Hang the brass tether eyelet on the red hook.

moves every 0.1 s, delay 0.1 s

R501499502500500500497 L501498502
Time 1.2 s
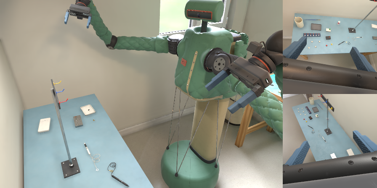C529 R411557549494556417403478492110e444616678 L554575375425564485478497597110e664643399

R503504497500499500500
R507512489501497500492
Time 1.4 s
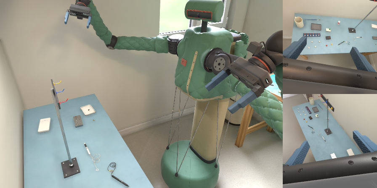C529 R411557549494556417403478492110e444616678 L554575375425564485478497597110e664643399

R511523479502495500500
R515532471502494500487
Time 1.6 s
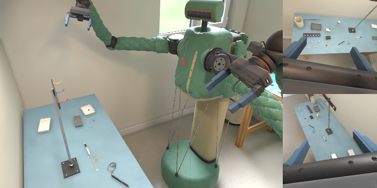C529 R413561546496557418403478489110e443618676 L554575375425564485478497597110e665643399

R518537465502493500500
R519539464503492499489
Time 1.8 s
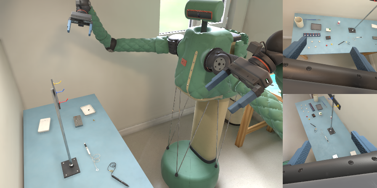C529 R416568538500558419404478484097e442621673 L554575375425564485478497597110e665643399

R519538465503492499500
R519539464503492500495
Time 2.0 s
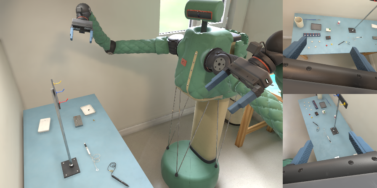C529 R420577530505560420405479478091e441624668 L554575375425564485478497597110e665643399

R518537465502492500500
R519539464503492499495
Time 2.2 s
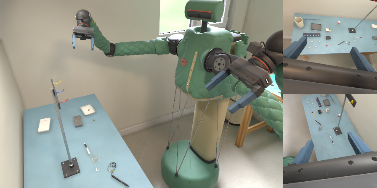C529 R423585522510562422406480472086e441628663 L554575375425564485478497597110e664643399

R518538465503492499500
R518537465503492500495
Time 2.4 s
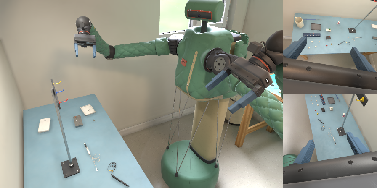C529 R427594514515563424408481466081e440632658 L554575375425564485477497597110e665643399

R518538465502493500500
R519538465502493500494
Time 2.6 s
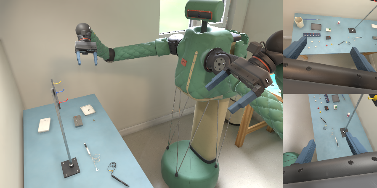C529 R431602506519565427410482460076e440635651 L554575375425564485477497597110e665643399

R519537465503492500500
R519539464503492500495
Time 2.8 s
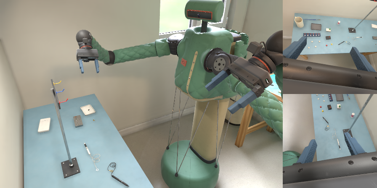C529 R435611498524566429412483455070e440639646 L554575375425564485477497597110e665643399

R517537465503493500500
R518537466503493500495
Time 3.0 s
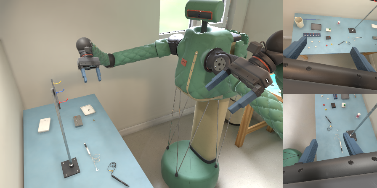C529 R438619490528568432415484450065e440642638 L554575375425564485477497597110e665643399

R518537465502492499500
R518537465502492499494
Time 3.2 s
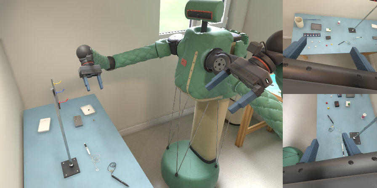C529 R442627482532569435418486445060e441645631 L554575375425564485477497597110e665643399

R519539464503492500500
R518537465503493500495
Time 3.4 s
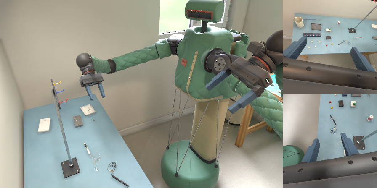C529 R446636474536570439421488439054e442649624 L554575375425564485477497597110e665643399

R518538465503493500500
R517539465502493500495
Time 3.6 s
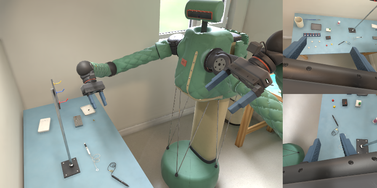C529 R449644466540572442425489435049e443651616 L554575375425564485478497597110e665643399

R516539466502493500500
R516540468503493500496
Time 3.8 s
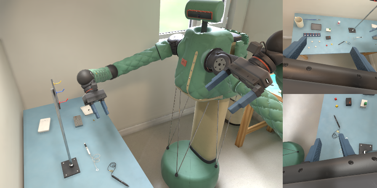C529 R453653458543572446428491431044e445654609 L554575375425564485477497597110e665643398

R516541468503492500500
R514541469502492500500
